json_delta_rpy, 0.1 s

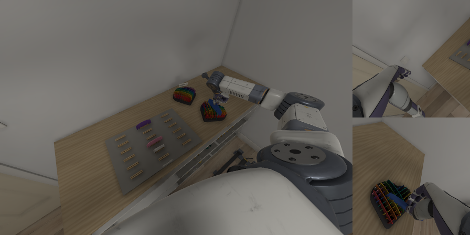R 512 -521 152, 1 9 -100, 5 -99 -9, 0, tips 16 41 124, 22 53 122, 4 52 124, -10 41 67, -21 38 63. L 357 513 489, 0 0 -100, -100 0 0, 96, tips 15 12 123, 21 -106 124, 4 -106 125, -13 -107 122, -28 -104 102. Base. Head -26 50. Camera 119 -34 688, 57 -28 -77, -44 -90 0

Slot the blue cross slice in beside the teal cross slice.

{"right": {"position": {"x": 6.6, "y": -15.2, "z": -4.5}, "rotation": {"roll": 0.3, "pitch": 0.2, "yaw": -5.3}}}
